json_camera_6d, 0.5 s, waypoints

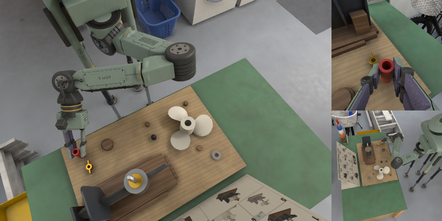R -308 144 672, 1 96 26, -100 0 2, 23. Base. Camera 736, -2 -42 -91
{"arm": {"position": [-0.308, 0.144, 0.672], "rotation": [-0.019, 0.263, -0.964, -1.000, 0.000, 0.020], "gripper": 0.023}, "base": [0.000, 0.000, 0.000]}

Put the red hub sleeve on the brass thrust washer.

{"arm": {"position": [-0.200, 0.127, 0.514], "rotation": [0.017, 0.260, -0.966, -0.999, 0.055, -0.003], "gripper": 0.000}, "base": [0.000, 0.000, 0.000]}
